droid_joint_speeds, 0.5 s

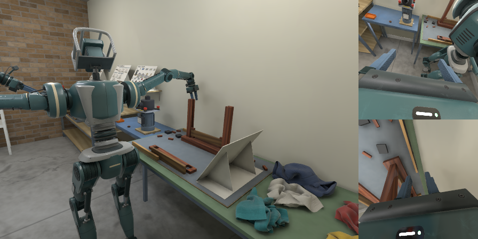R joints 6 118 -74 36 -33 75 104, 50 -849 349, -18 -19 -96, -1 -98 20, 35. L joints 96 83 -74 106 150 -83 -61, 362 258 446, -3 -86 -51, -100 4 0, 110. Torso joints 399. Base. Camera -1094 389 620, 71 -65 -26, -67 -74 3

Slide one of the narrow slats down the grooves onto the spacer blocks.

[-0.01, 0.00, 0.01, -0.02, 0.00, 0.02, -0.01, 0.68, 0.01, -0.01, 0.01, -0.01, 0.00, -0.01, 0.01, 0.00, -0.038, 0.001, 0.000, 0.000]
